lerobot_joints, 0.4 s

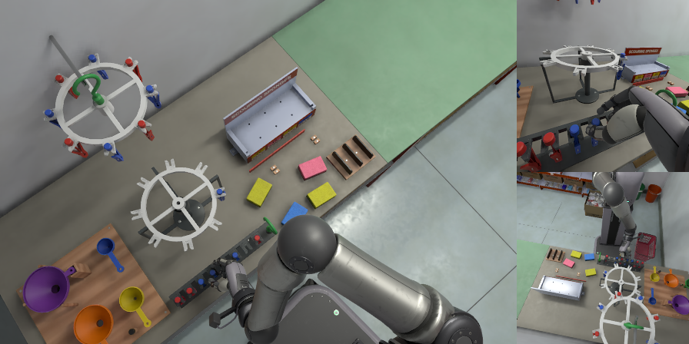R joints 114 -10 40 120 47 78 32, 437 57 104, 54 42 -73, 62 -78 0, 13, tips 13 21 105, 13 57 106, 6 37 62, -8 34 55. Torso joints 762. Base. Camera 331 9 1092, 21 -20 -96, -70 -72 0
{"j1.pos": 113.7, "j2.pos": -9.9, "j3.pos": 39.6, "j4.pos": 120.1, "j5.pos": 47.0, "j6.pos": 77.8, "j7.pos": 32.5, "grip.pos": 17, "thumb_x.pos": 12.7, "thumb_y.pos": 21.1, "thumb_z.pos": 104.9, "index_x.pos": 13.1, "index_y.pos": 57.2, "index_z.pos": 105.6, "middle_x.pos": 5.7, "middle_y.pos": 37.0, "middle_z.pos": 61.8, "ring_x.pos": -8.4, "ring_y.pos": 33.9, "ring_z.pos": 55.3, "t1.pos": 761.8, "forward.pos": 0.0, "left.pos": 0.0, "turn_left.pos": 0.0}

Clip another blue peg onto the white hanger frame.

{"j1.pos": 112.1, "j2.pos": -10.5, "j3.pos": 38.5, "j4.pos": 118.7, "j5.pos": 46.0, "j6.pos": 77.5, "j7.pos": 32.9, "grip.pos": 17, "thumb_x.pos": 13.0, "thumb_y.pos": 21.0, "thumb_z.pos": 104.9, "index_x.pos": 13.1, "index_y.pos": 57.1, "index_z.pos": 105.7, "middle_x.pos": 5.6, "middle_y.pos": 37.0, "middle_z.pos": 61.9, "ring_x.pos": -8.3, "ring_y.pos": 34.0, "ring_z.pos": 55.0, "t1.pos": 761.8, "forward.pos": 0.0, "left.pos": 0.0, "turn_left.pos": 0.0}
